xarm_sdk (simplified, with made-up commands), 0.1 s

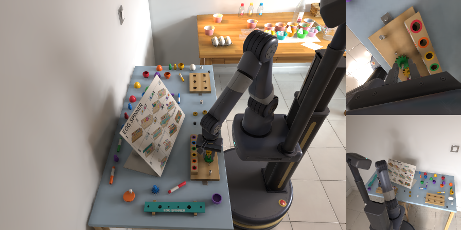R 323 220 48, -1 -1 -100, 98 -22 -1, 28. Base. Camera 407 874 957, 8 -71 -70, -100 -6 -5
arm.set_servo_cartesian([322.9, 220.2, 47.8, -179.7, 0.5, 77.2])
arm.set_gripper_position(219)
base.move(0.0, 0.0, 0.0)

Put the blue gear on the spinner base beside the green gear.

arm.set_servo_cartesian([338.8, 230.8, 72.4, -179.7, 0.6, 75.7])
base.move(0.1, -0.1, 0.0)
